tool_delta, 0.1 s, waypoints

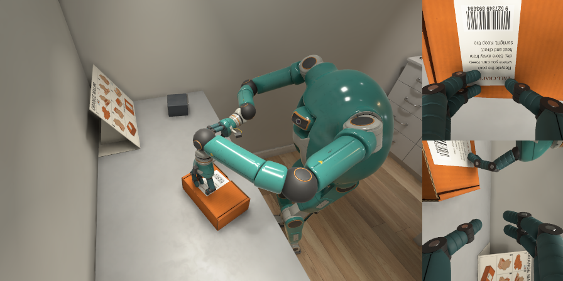R -10 681 725, -76 27 -59, -22 -96 -15, 30, tips 0 -24 145, 12 23 146, -12 23 146. L -18 741 551, -2 100 -2, 60 0 -80, 33, tips 0 26 145, 12 -25 146, -12 -24 146. Base. Camera 831, 1 68 74, 100 -2 0

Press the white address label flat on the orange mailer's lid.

R499500501499500501500t500500500i500501501m500500500 L500501496500500501521t500511500i500489501m500487501 B500500500
